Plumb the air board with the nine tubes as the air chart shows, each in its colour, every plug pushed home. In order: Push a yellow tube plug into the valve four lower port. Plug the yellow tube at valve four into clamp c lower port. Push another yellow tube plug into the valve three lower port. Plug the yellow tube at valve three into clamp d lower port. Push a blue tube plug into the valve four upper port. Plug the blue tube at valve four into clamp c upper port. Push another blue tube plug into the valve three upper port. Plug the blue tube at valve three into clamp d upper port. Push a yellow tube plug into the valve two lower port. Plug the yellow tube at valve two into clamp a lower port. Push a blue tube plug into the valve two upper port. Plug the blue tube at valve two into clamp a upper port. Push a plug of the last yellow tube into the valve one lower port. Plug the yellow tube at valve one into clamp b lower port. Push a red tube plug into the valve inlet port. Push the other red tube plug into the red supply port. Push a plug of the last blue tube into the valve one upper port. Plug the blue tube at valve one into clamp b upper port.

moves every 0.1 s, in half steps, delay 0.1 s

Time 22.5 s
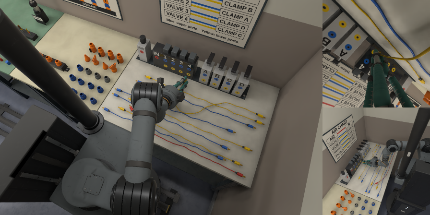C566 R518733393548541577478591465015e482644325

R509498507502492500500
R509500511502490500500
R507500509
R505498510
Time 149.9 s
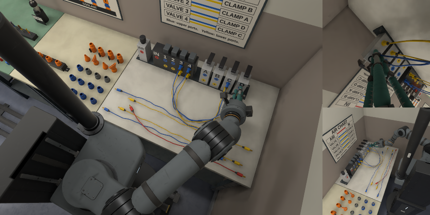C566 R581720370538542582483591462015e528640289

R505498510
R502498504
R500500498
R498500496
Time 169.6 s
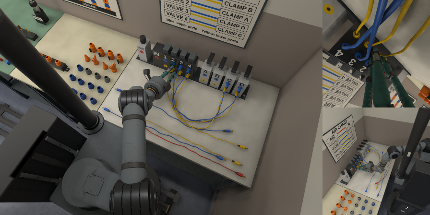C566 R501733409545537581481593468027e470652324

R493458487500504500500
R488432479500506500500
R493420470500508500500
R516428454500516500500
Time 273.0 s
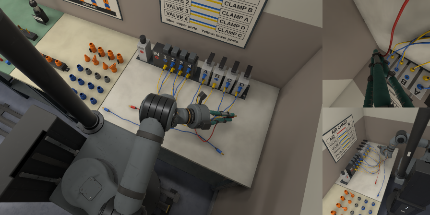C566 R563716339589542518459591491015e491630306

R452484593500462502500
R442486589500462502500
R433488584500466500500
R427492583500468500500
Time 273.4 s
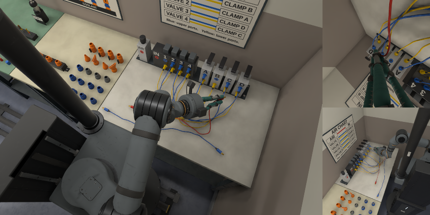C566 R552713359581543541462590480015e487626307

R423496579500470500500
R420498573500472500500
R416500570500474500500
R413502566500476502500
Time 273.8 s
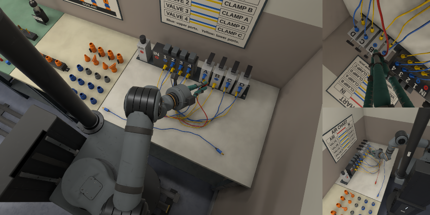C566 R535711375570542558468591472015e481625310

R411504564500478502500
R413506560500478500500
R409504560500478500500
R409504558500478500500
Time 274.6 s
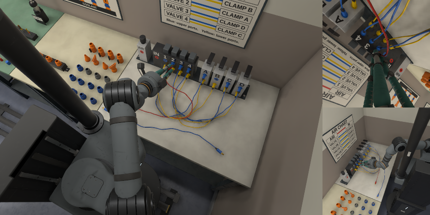C566 R495713401546543578479590463015e465628318

R419518543500478500500e477514534
R437530536500478500500
R469534531500482500500
R496528522502490502500
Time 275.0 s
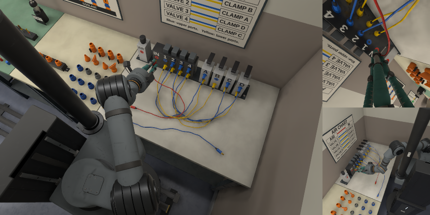C566 R477717410533543584485590460015e459632323

R505516512500494502500
hold
R502500500
hold
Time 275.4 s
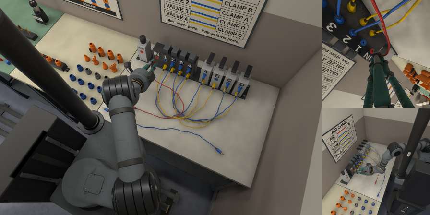C566 R477721413529543586487590459015e461636325

hold
hold
hold
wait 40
R500498504504508500500
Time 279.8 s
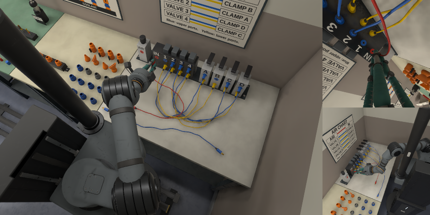C566 R477721413529543586487590459015e461635325

R501498508504514500500
R501500510504514498500
R503500510504512498500
R505498508502508500500
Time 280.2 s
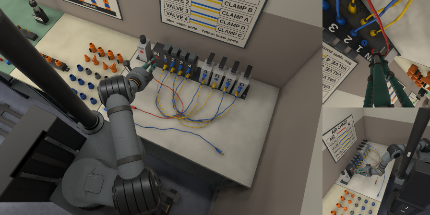C566 R477721415536540584484591463015e458638326

R505498506500506500500
R505500508
R505502510
R505500514
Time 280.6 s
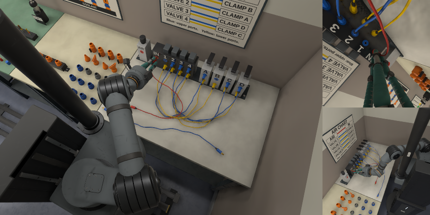C566 R478720416539540583483592464015e457639328

R507498513
R507498515
R510496519
R510496519
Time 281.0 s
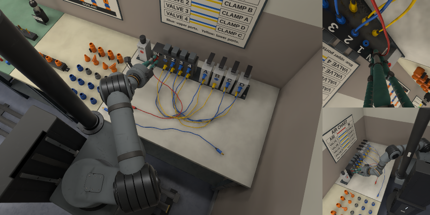C566 R479721419539541582483591463015e458639329

R510496521
R510496521
hold
R505498510
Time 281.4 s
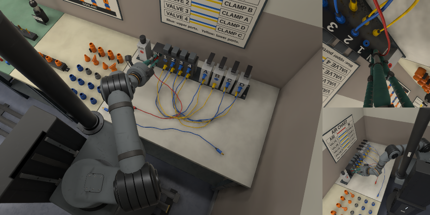C566 R480720420539541582483591462015e459639330

R502498504
R500500500
R498500496
hold
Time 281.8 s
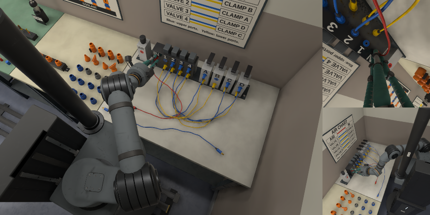C566 R480721420539540583483592463015e459639330

hold
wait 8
R498500498500500500514
R498500498500500500512
hold
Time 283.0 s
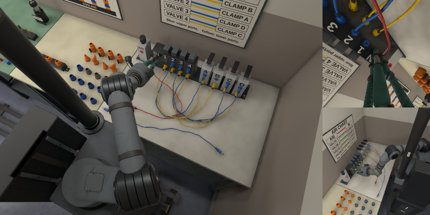C566 R480721420539540583483592464015e459640330

R500500500
hold
hold
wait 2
R495482490500496500500
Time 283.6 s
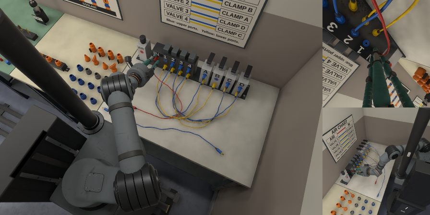C566 R480721419539540583483592464027e459640330

R490466477500492500500
R487454461500484500500
R486456453500476500500
R494474458500468500500
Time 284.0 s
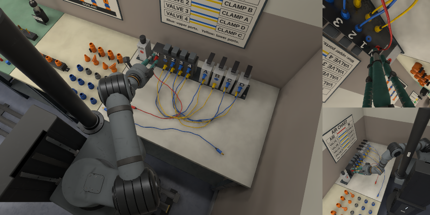C566 R478714415534540585486592463027e460633325

R501496466500462500500
R505506465498460500500
R505508463498462502500
R500508458498460502500
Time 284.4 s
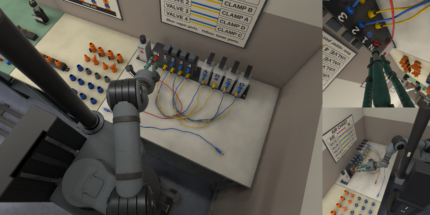C566 R477711406512540591496592460027e470627317

R498510452500460500500
R495510448500460500500
R493512442498460502500
R493514438498460502500
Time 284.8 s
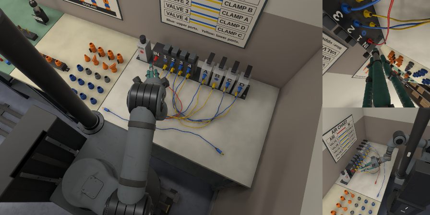C566 R477713397486541590508591460027e485626313

R492516434500460500500
R490518429498460500500
R487518425498460500500
R485520421500460502500
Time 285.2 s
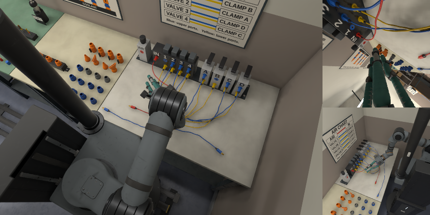C566 R476716382461542582518591463027e499628309

R485522419500460502500
R483526419498460500500
R481530419498460500500
R474542430498466500500
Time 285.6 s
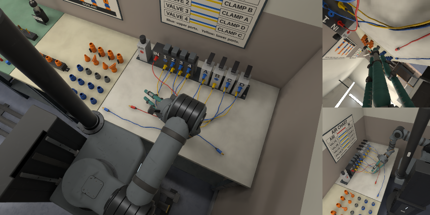C566 R473721365439541568528591469027e511632305

R469554444498472500500
R471552466500480500500
R481540484500488500500
R490522495
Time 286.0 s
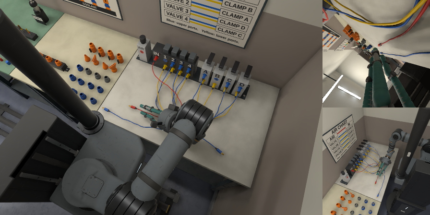C566 R467731353427541554533591476027e516642305

R498508498498498498500
hold
hold
hold
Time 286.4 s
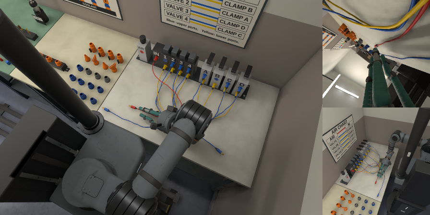C566 R466734352425542552534591476027e516644306

hold
hold
R485504513
R468508527
R453514538
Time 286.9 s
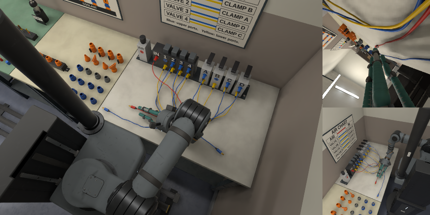C566 R464734354425542551534591476027e515644307

R447518541
R458520530
R473520516
R488518505502502500500
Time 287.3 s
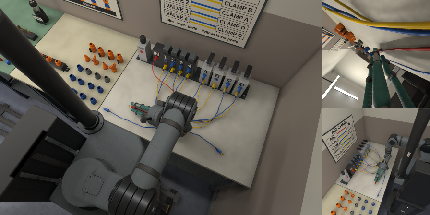C566 R454738361425542551534591476027e507648316

R496512502502502500473e490512495
R502510500e495508492
R502510500500500498500e498506498
Re498504500
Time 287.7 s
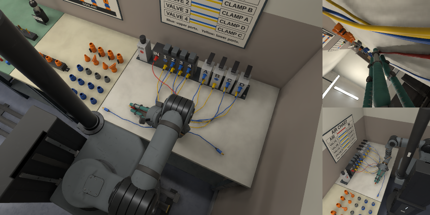C566 R453740361425541552534591476020e505651316

hold
hold
hold
R505506506
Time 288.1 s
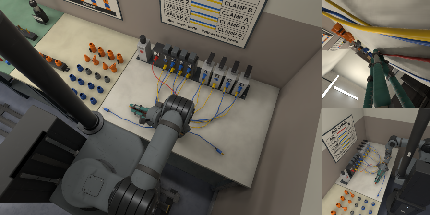C566 R453740361425541551534591477017e505651316

hold
hold
hold
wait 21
Re505500510
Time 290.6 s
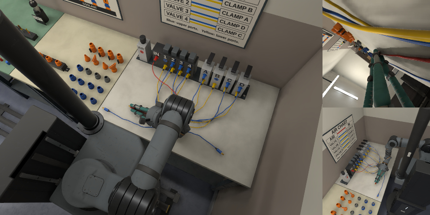C566 R453740361425542551534591477017e505651316

Re507500515
R506504505e512498517
R512488503500506498500
R520470502500510498500
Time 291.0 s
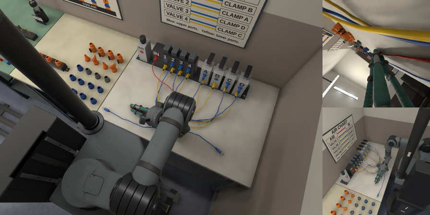C566 R453740361425541551534591477017e507651318

R525448512500516500500
R533436531500524500500
R527440558500530500500
R519452577500534502500
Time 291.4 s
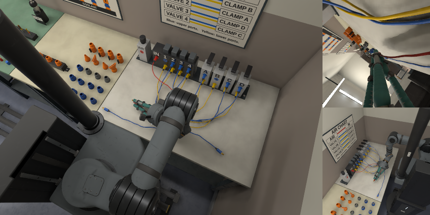C566 R458731365433542561532591472015e507640316

R511462583500536502500
R509464584500538500500
R509466582500540500500
R509470578500540500500
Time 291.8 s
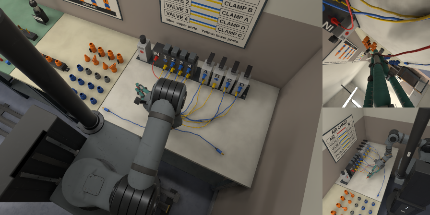C566 R461721382450543576523591464015e497631319

R507474576500540500500
R504476572502540498500
R502480566502540498500e422482523
R501482562500540500500e424488521
